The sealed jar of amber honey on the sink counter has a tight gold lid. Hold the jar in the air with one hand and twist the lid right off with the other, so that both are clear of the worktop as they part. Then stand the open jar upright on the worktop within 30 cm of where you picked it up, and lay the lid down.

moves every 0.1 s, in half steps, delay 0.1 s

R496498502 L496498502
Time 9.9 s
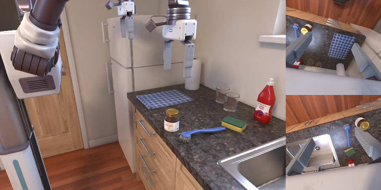C521 R524536383500600500463500593104e464459363 L481516470500600500463500593104e409442488

hold
R494498500
R490498495504502500500
R487500493506506502500
R483502489510508503500
R479502486510508505500 L496500500
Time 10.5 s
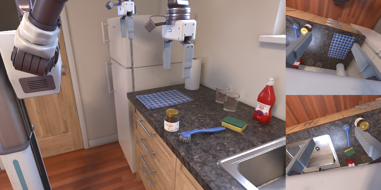C521 R523536382499600503466497594104e463459360 L481516470500600500463500593104e409442488

R475504484514510505500
R471504482515512507500
R467506481519514508500
R463508483521514510500
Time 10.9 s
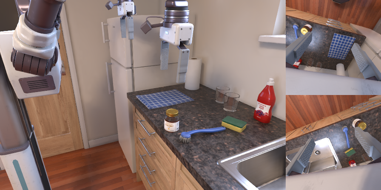C521 R519538379495599513473487595104e460463351 L481516470500600500463500593104e409442488

R457510485525514512500
R455512488527514514500
R452516492529514514500
R450518498531512514500
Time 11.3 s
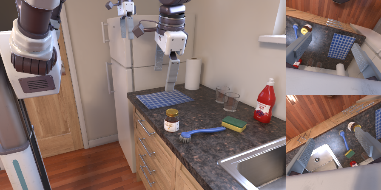C521 R511540376490595530484469594104e456471337 L481516470500600500463500593104e409442488

R448518502535512517500
R445516508539512519500
R445516514540510521500
R444516520542508521500e479590440
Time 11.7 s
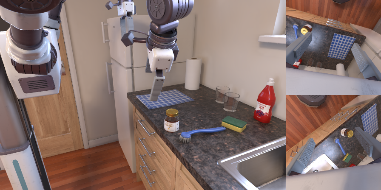C521 R502544376483583553496446584104e451486323 L481516470500600500463500593104e409442488

R446514526542506521500e478596446
R452512528543506519500e482602454
R464510527539504517500e489596467
R478510524531504513500e494580479
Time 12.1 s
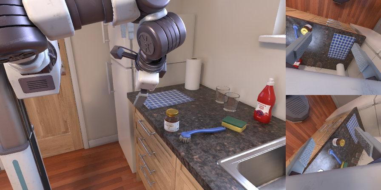C521 R493547380476562575508425565104e448506314 L481516470500600500463500593104e409442488

R490510519523504508500e499560492
R499508518520504506500e498544494
R503508518516504505500
R504508522514502505500
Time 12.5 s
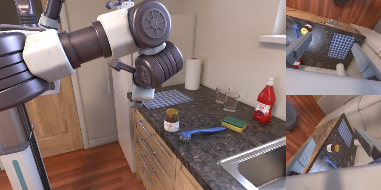C521 R492549384475547584514416552104e447517312 L481516470500600500463500593104e409443489

R506508527514500503500
R508508531512500503500
R507504535512498503500e521532512
R509502541510496503500e529524512
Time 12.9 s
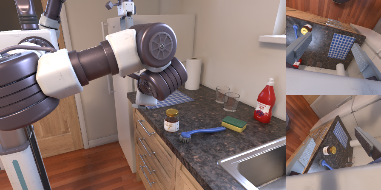C521 R495551389474539588517412544104e451524313 L481516470500600500463500593104e409442488

R508496545508494501500e533518519
R508496549506492500500e540518523
R508494549504492500500e542514525
R510492549502492500500e544506528
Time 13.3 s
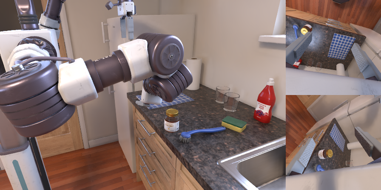C521 R497550397469534589516410540104e458527317 L481516470500600500463500593104e409443488

R508488547500492498500e540494525
R508484547500490496500e542488529
R506484545498490496500e540480529
R507484543494492496500e538474529
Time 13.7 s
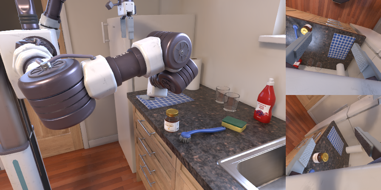C521 R500548406464534587513409540104e465525322 L481516470500600500463500593104e409443488

R509484541490492495500e539466533
R509488541488492495500e539462537
R509496541482492495500e543460542
R511504543477492492500e542446548
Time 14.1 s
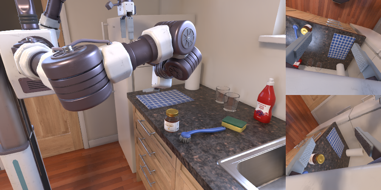C521 R502546414460540582508412547104e472518329 L481516470500600500463500593104e409442488

R513516541471492490500e544440558
R515522537465494487500e541434563
R518528529459496487500e537428567
R523530518455496482500e531422571
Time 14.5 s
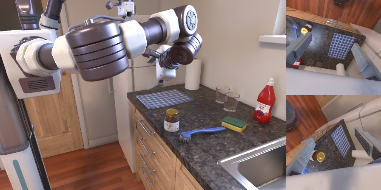C521 R505550421459559570499423564104e480505340 L481516470500600500463500593104e409442488

R526528504453498480500e524422572
R529520492454500478500e516424572
R533512483454502478500e509424569
R536504473458502477500e501428564
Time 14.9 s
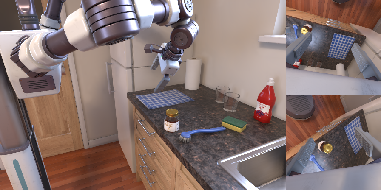C521 R511555422468582548490447584104e483491352 L481516470500600500463500593104e409443488

R537494467460504477500e495432560
R535488465462504477500e492438556
R533480463466506477500e490442551
R531476462468506479500e486450545
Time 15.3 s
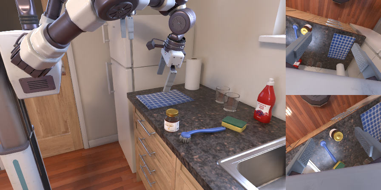C521 R519554415482595524487473595104e481478362 L481516470500600500463500593104e409442488

R527474464473506482500e487456541
R523474466475504484500e487464537
R518474469481504486500e487470531
R514476475485504489500
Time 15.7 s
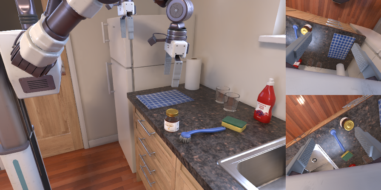C521 R525549408494600507488492599104e477470368 L481516470500600500463500593104e409442488

R509480483489504491500
R505488490491502493500
R500494496
hold
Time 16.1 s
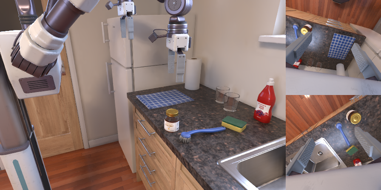C521 R527546404500600500490500599104e476468370 L481516470500600500463500593104e409443488

hold
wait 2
R494496502
R492496503
hold
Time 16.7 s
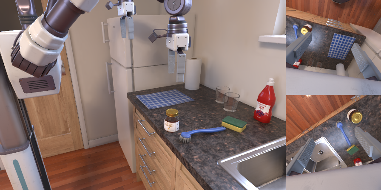C521 R527546404500600500490500599104e476468370 L481516470500600500463500593104e409443488

hold
hold
L502506498498494496500
L509514493496486494500
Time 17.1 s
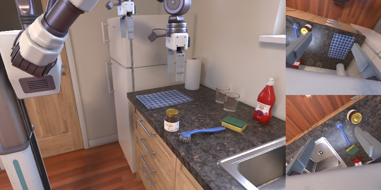C521 R527546404500600500490500599104e476468370 L481516470501600500462500593104e409443488

L519532485491476487500
L532546476485466481500
L545564467480462472500
L555576462476464468500e549532564
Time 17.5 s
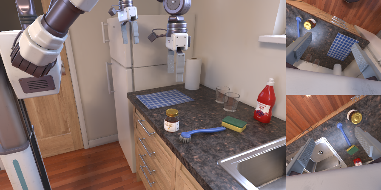C521 R527546404500600500490500599104e476468370 L487525465513599493445513583104e413445496

L559582459473466466500e561544569
L562584455469468465500e565552561
L562584455466466467500
L560584457464464469500
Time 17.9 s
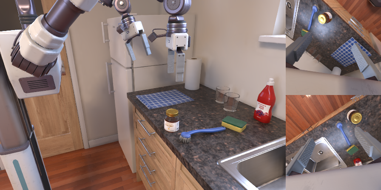C521 R527546404500600500490500599104e476467370 L500542457536591480434540564104e424453507

L560584457460462471500
L558584456454460472500
L557582458448458478500
L557582460441454481500
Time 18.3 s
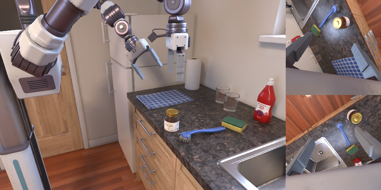C521 R527546404500600500490500599104e476467370 L511558448558575468431566529104e438469513

L555582462431448488500e576632526
L553584462420444494500e570652530
L551584464406442501500e559682543
L547580468397442508500e543704546
